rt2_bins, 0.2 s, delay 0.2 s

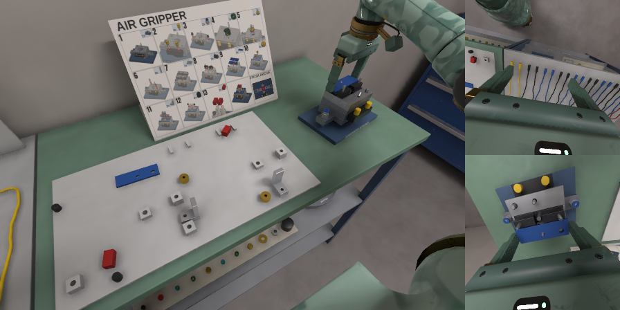R 512 -579 979, 1 1 -100, -12 99 1, 99. L 268 411 1123, 0 0 -100, 0 100 0, 110. Base. Head -29 49. Camera 156 -37 1317, 58 -32 -75, -48 -88 0

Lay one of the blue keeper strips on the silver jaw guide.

0 128 128 126 128 128 128 49 128 128 128 128 128 128 0 128 128 128 128 128
